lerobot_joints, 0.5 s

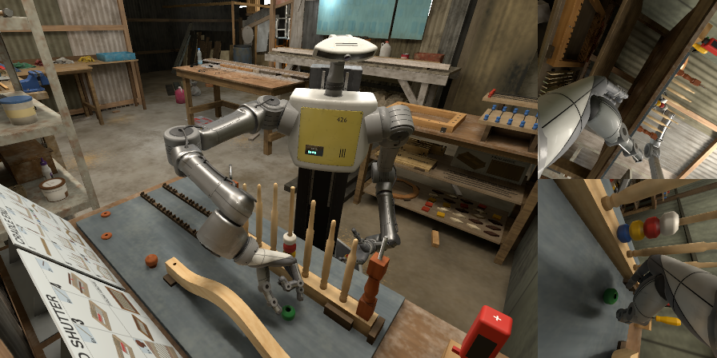R joints 77 48 -72 84 132 -52 -115, 705 -51 819, 45 46 -76, -71 70 0, 29, tips 13 20 134, 16 82 135, 7 47 80, -11 43 71. L joints -40 10 -5 101 143 -62 18, 259 138 634, 32 -56 77, -84 22 50, 104, tips 9 10 133, 25 -112 135, 6 -113 135, -11 -113 131. Torso joints 571. Base. Camera 1152 -14 1395, -85 -17 -49, -21 98 2
{"right_j1.pos": 76.6, "right_j2.pos": 47.5, "right_j3.pos": -72.3, "right_j4.pos": 83.7, "right_j5.pos": 131.7, "right_j6.pos": -52.1, "right_j7.pos": -115.5, "right_grip.pos": 28, "right_thumb_x.pos": 13.5, "right_thumb_y.pos": 19.6, "right_thumb_z.pos": 134.1, "right_index_x.pos": 16.2, "right_index_y.pos": 82.1, "right_index_z.pos": 135.3, "right_middle_x.pos": 6.8, "right_middle_y.pos": 46.8, "right_middle_z.pos": 80.1, "right_ring_x.pos": -10.6, "right_ring_y.pos": 43.2, "right_ring_z.pos": 70.8, "left_j1.pos": -39.5, "left_j2.pos": 9.8, "left_j3.pos": -5.3, "left_j4.pos": 100.7, "left_j5.pos": 142.7, "left_j6.pos": -61.8, "left_j7.pos": 17.5, "left_grip.pos": 100, "left_thumb_x.pos": 8.8, "left_thumb_y.pos": 9.9, "left_thumb_z.pos": 133.1, "left_index_x.pos": 24.9, "left_index_y.pos": -112.5, "left_index_z.pos": 134.8, "left_middle_x.pos": 6.5, "left_middle_y.pos": -112.6, "left_middle_z.pos": 135.3, "left_ring_x.pos": -11.4, "left_ring_y.pos": -113.3, "left_ring_z.pos": 131.3, "t1.pos": 571.4, "forward.pos": 0.0, "left.pos": 0.0, "turn_left.pos": 0.0}

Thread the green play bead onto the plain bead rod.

{"right_j1.pos": 75.5, "right_j2.pos": 46.4, "right_j3.pos": -74.1, "right_j4.pos": 82.2, "right_j5.pos": 132.4, "right_j6.pos": -50.7, "right_j7.pos": -118.3, "right_grip.pos": 27, "right_thumb_x.pos": 13.1, "right_thumb_y.pos": 19.5, "right_thumb_z.pos": 134.1, "right_index_x.pos": 16.0, "right_index_y.pos": 82.0, "right_index_z.pos": 135.3, "right_middle_x.pos": 6.7, "right_middle_y.pos": 47.2, "right_middle_z.pos": 79.5, "right_ring_x.pos": -10.7, "right_ring_y.pos": 43.5, "right_ring_z.pos": 70.1, "left_j1.pos": -39.9, "left_j2.pos": 10.1, "left_j3.pos": -5.4, "left_j4.pos": 101.8, "left_j5.pos": 142.7, "left_j6.pos": -61.2, "left_j7.pos": 17.9, "left_grip.pos": 100, "left_thumb_x.pos": 8.8, "left_thumb_y.pos": 9.9, "left_thumb_z.pos": 133.1, "left_index_x.pos": 24.9, "left_index_y.pos": -112.5, "left_index_z.pos": 134.8, "left_middle_x.pos": 6.5, "left_middle_y.pos": -112.6, "left_middle_z.pos": 135.3, "left_ring_x.pos": -11.4, "left_ring_y.pos": -113.3, "left_ring_z.pos": 131.3, "t1.pos": 566.5, "forward.pos": 0.0, "left.pos": -0.1, "turn_left.pos": 0.0}
